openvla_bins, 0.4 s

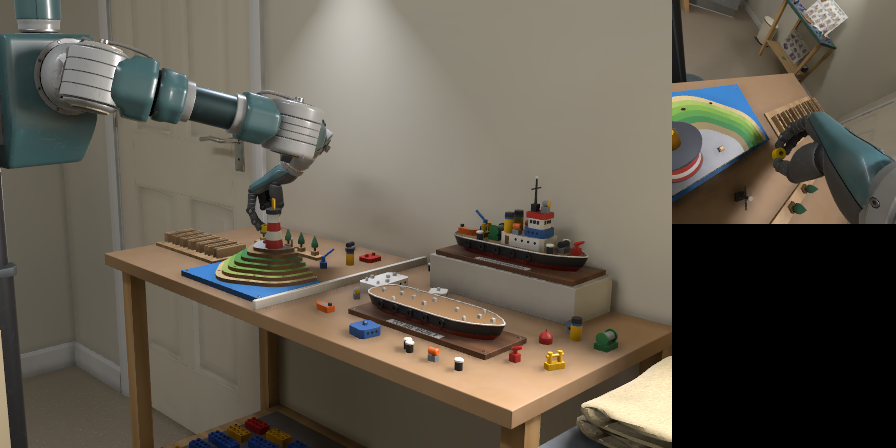R -155 1 1819, 1 98 21, -95 -6 31, 11, tips 15 35 124, 24 62 125, 7 60 125, -10 41 57, -21 41 52. Base. Camera 1279, 0 -98 -21

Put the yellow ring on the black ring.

131 91 101 127 186 140 0 129 129 128 128 128 128 128 128 128 128 129 128 128 128 128 128 128 128
